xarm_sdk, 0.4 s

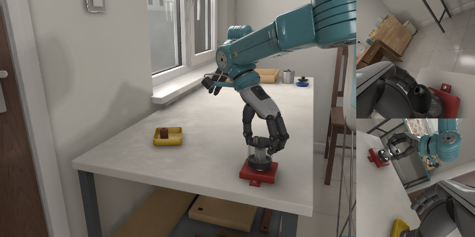R 541 -147 151, 42 9 -90, 26 94 21, 44, tips 15 17 124, 21 76 125, 4 77 125. L 471 127 78, -3 -2 -100, 56 -83 0, 50, tips 16 -12 124, 21 -78 125, 4 -77 125. Base. Camera 659 758 350, 1 -95 -30, -100 1 -4
right.set_servo_cartesian([541.0, -146.9, 150.6, 166.6, 21.6, 159.3])
right.set_gripper_position(387)
right.move_thumb(14.5, 17.4, 124.4)
right.move_index(21.1, 75.8, 125.4)
right.move_middle(4.4, 76.5, 125.5)
left.set_servo_cartesian([471.4, 127.3, 77.7, 179.9, 1.9, 34.3])
left.set_gripper_position(440)
left.move_thumb(15.8, -12.5, 124.4)
left.move_index(20.6, -77.7, 125.2)
left.move_middle(4.5, -76.8, 125.5)
base.move(0.0, 0.0, 0.0)

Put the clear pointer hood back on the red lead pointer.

right.set_servo_cartesian([540.9, -146.9, 150.7, 166.6, 21.6, 159.3])
right.set_gripper_position(394)
right.move_thumb(14.6, 17.3, 124.4)
right.move_index(21.1, 75.7, 125.4)
right.move_middle(4.5, 76.7, 125.5)
left.set_servo_cartesian([471.0, 127.1, 76.4, 180.0, 0.3, 40.5])
left.set_gripper_position(490)
left.move_thumb(15.9, -10.3, 124.4)
left.move_index(20.9, -80.2, 125.2)
left.move_middle(4.5, -79.2, 125.4)
